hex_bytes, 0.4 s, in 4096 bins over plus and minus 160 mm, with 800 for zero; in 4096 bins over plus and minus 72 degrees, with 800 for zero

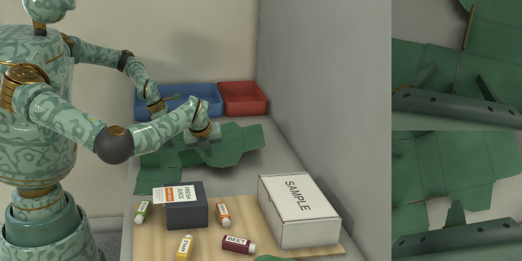R 35 633 1197, 21 88 43, 98 -21 -5, 0. L -99 696 1460, 41 91 -3, -7 0 -100, 100. Base. Camera 714, 0 42 91, 100 1 0

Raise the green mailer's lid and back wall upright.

7B1C878D87319C575FFFF800800800800800800164800800800
